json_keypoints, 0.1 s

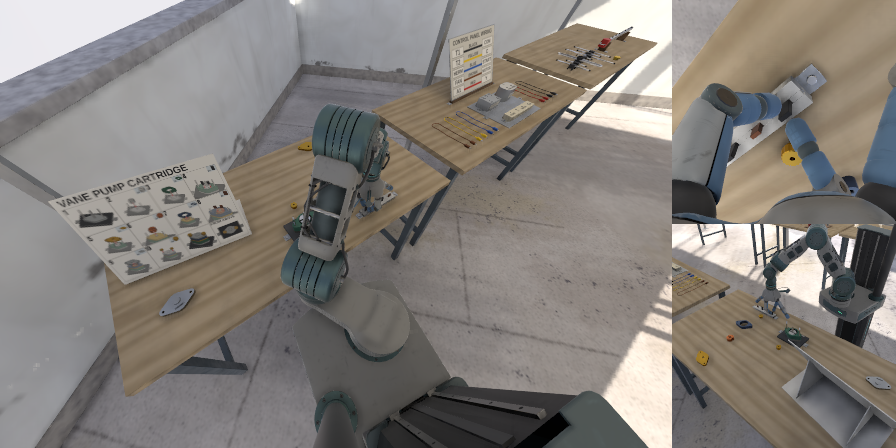R 451 -201 42, 1 -4 -100, 97 23 0, 13, tips 0 -17 157, 123 0 139, 0 15 158, -123 0 139. Base. Camera 5 134 718, 51 -23 -83, -41 -91 0
{"arm": {"points": [450.5, -195.7, 161.6, 435.2, -204.6, 41.8, 467.5, -197.1, 41.7], "thumb": [0.0, -16.6, 157.4], "index": [122.7, 0.0, 139.4], "middle": [0.0, 15.5, 157.5], "ring": [-123.3, 0.0, 138.5]}, "base": [0.0, 0.0, 0.000]}

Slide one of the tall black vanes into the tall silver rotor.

{"arm": {"points": [450.4, -195.7, 155.2, 434.4, -205.2, 35.3, 468.9, -197.2, 35.3], "thumb": [0.0, -17.2, 157.7], "index": [123.4, 0.0, 138.7], "middle": [0.0, 16.7, 157.2], "ring": [-123.9, 0.0, 137.9]}}
